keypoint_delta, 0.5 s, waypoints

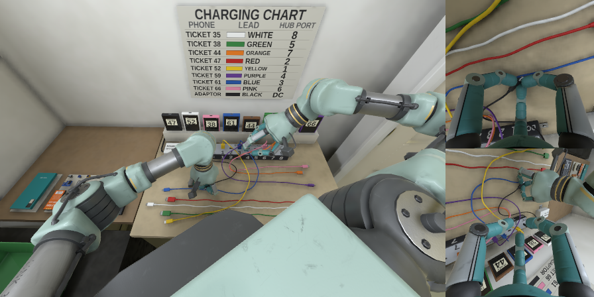R 90 418 354, -62 79 2, -67 -53 52, 26, tips 0 -21 147, 18 10 146, -18 10 147. L -61 597 306, 0 100 0, -98 0 -19, 7, tips 0 12 131, 13 -6 132, -7 -1 132. Base. Head -33 50. Camera 598, 0 77 64, 100 0 0

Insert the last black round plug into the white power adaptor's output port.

R446499501505504495495496503t500496500i503502500m497502500 L487477503518500503505498500t500499500i494502497m506500497 B500500500 E500500
